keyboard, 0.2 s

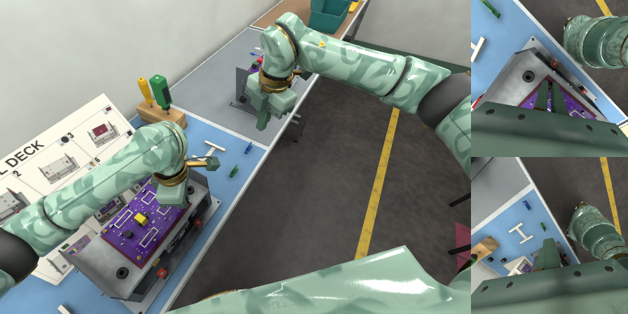R 67 401 399, -10 99 -1, 65 6 -75, 0. L -129 498 232, 0 100 -3, -2 -3 -100, 8. Base. Camera 645, 0 80 59, 100 0 0

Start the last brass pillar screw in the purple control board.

L> z14
